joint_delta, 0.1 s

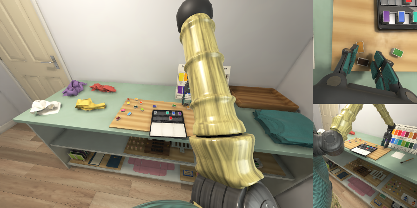R joints 137 24 -46 91 22 -65 -3, 533 -718 45, -16 29 -94, 88 48 0, 45. Torso joints 528. Base. Head -40 36. Camera 117 -57 572, 62 -52 -59, -64 -77 0

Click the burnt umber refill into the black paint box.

R500499500501500500500473 B500500500
